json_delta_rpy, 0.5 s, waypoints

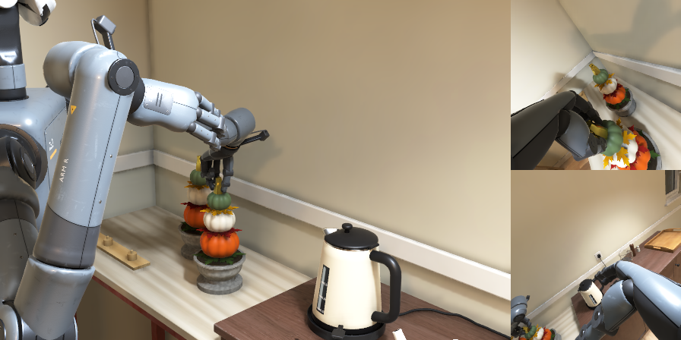R 360 -201 623, 12 84 -53, 97 -20 -10, 96, tips 17 -13 122, 29 106 123, 6 107 125, -18 107 121. L 463 433 299, -1 -1 -100, 50 -86 0, 22, tips 17 -27 123, 25 -66 125, 6 -65 125, -13 -40 67. Base. Camera 355 -1151 833, 12 95 -29, 99 -13 1

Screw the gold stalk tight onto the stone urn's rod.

{"right": {"position": {"x": 0.3, "y": -0.3, "z": -0.2}, "thumb": {"thumb_x": -0.1, "thumb_y": 0.1, "thumb_z": 0.0}}, "left": {"position": {"x": -0.2, "y": -0.3, "z": -0.5}, "rotation": {"roll": -0.7, "pitch": -0.6, "yaw": -42.9}, "grip": 0.05, "thumb": {"thumb_x": 1.1, "thumb_y": -12.0, "thumb_z": -3.0}, "index": {"index_x": -0.4, "index_y": 6.0, "index_z": -1.6}, "middle": {"middle_x": 0.0, "middle_y": 4.0, "middle_z": -2.2}, "ring": {"ring_x": 0.0, "ring_y": -0.1, "ring_z": -4.9}}}
